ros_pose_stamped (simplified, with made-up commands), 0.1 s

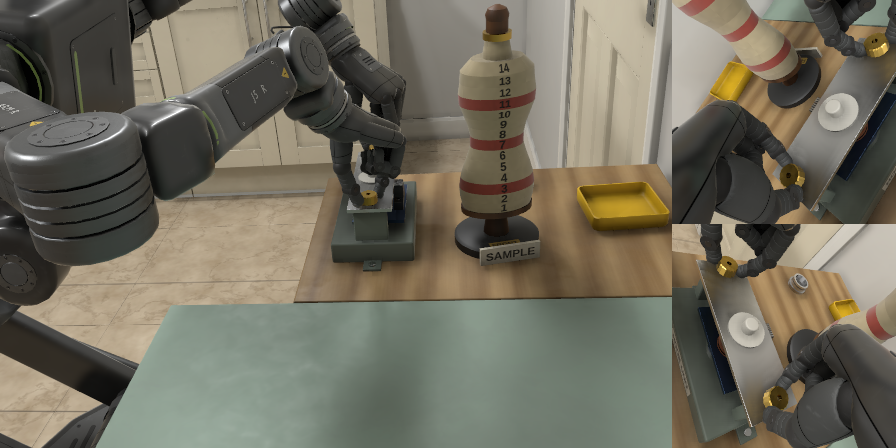R 472 -87 98, -1 -1 -100, 75 67 -1, 8, tips 16 32 124, 16 64 125, 7 45 63, -10 42 56, -22 42 51. L 474 70 99, 0 0 -100, -88 48 0, 8, tips 14 -31 124, 16 -63 125, 6 -45 63, -10 -42 56, -22 -42 52. Base. Camera 560 -923 518, -14 87 -48, 99 10 -10
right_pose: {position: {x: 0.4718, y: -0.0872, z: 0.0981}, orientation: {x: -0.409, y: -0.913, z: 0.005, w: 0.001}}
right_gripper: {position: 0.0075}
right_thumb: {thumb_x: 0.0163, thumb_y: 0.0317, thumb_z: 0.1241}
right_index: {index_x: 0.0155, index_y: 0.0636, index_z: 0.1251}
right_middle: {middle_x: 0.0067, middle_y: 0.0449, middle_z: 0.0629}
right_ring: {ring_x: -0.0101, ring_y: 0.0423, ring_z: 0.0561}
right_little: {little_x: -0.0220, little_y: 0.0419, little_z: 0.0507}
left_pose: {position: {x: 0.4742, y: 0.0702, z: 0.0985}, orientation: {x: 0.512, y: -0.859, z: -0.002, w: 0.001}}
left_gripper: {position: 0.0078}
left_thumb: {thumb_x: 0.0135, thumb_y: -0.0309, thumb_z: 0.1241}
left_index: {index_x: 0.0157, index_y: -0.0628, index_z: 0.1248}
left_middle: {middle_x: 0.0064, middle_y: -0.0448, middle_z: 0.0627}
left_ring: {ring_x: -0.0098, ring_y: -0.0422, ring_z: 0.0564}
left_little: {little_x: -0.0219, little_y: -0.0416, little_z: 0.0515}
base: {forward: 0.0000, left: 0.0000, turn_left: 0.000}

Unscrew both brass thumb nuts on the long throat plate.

right_pose: {position: {x: 0.4719, y: -0.0874, z: 0.0970}, orientation: {x: -0.214, y: -0.977, z: -0.001, w: 0.002}}
right_gripper: {position: 0.0000}
right_thumb: {thumb_x: 0.0162, thumb_y: 0.0464, thumb_z: 0.1195}
right_index: {index_x: 0.0175, index_y: 0.0504, index_z: 0.1209}
right_middle: {middle_x: 0.0066, middle_y: 0.0449, middle_z: 0.0628}
right_ring: {ring_x: -0.0106, ring_y: 0.0418, ring_z: 0.0567}
right_little: {little_x: -0.0216, little_y: 0.0419, little_z: 0.0505}
left_pose: {position: {x: 0.4749, y: 0.0689, z: 0.0984}, orientation: {x: 0.676, y: -0.737, z: -0.002, w: 0.002}}
left_gripper: {position: 0.0000}
left_thumb: {thumb_x: 0.0167, thumb_y: -0.0457, thumb_z: 0.1196}
left_index: {index_x: 0.0173, index_y: -0.0510, index_z: 0.1210}
left_middle: {middle_x: 0.0064, middle_y: -0.0448, middle_z: 0.0626}
left_ring: {ring_x: -0.0099, ring_y: -0.0416, ring_z: 0.0566}
left_little: {little_x: -0.0216, little_y: -0.0416, little_z: 0.0515}
base: {forward: 0.0000, left: 0.0001, turn_left: 0.000}
